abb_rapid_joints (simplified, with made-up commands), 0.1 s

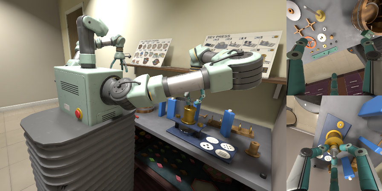R joints 137 67 -118 116 -109 120 -159, 378 -365 995, 0 0 -100, 96 -28 0, 32, tips 0 -24 147, 21 12 147, -21 12 147. L joints 133 42 -114 80 -105 126 -100, 501 308 1094, 0 0 -100, 0 -100 0, 142, tips 0 82 147, 71 -41 147, -71 -41 147. Torso joints 249. Base. Camera -304 -548 1213, 77 57 -28, 60 -80 4
T_ROB_R: MoveAbsJ [137.3,67.3,-117.8,116.4,-108.7,119.9,-158.6], v10, fine, tool0;
T_ROB_R: g_MoveTo 32.3;
T_ROB_R: Set_thumb [0.0,-23.8,146.9];
T_ROB_R: Set_index [21.0,12.4,147.0];
T_ROB_R: Set_middle [-21.0,12.3,146.7];
T_ROB_L: MoveAbsJ [133.0,41.9,-114.3,80.4,-105.4,126.5,-100.1], v10, fine, tool0;
T_ROB_L: g_MoveTo 142.1;
T_ROB_L: Set_thumb [0.0,82.0,146.6];
T_ROB_L: Set_index [71.1,-41.1,146.5];
T_ROB_L: Set_middle [-71.1,-41.0,146.5];
Set_torso [249.3];
Set_base [0.0,0.0,0.0];

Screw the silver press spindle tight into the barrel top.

T_ROB_R: MoveAbsJ [137.3,67.4,-117.9,116.5,-108.6,119.8,-160.7], v10, fine, tool0;
T_ROB_R: g_MoveTo 32.1;
T_ROB_R: Set_thumb [0.0,-23.1,146.8];
T_ROB_R: Set_index [21.1,12.4,147.0];
T_ROB_R: Set_middle [-20.8,11.6,147.0];
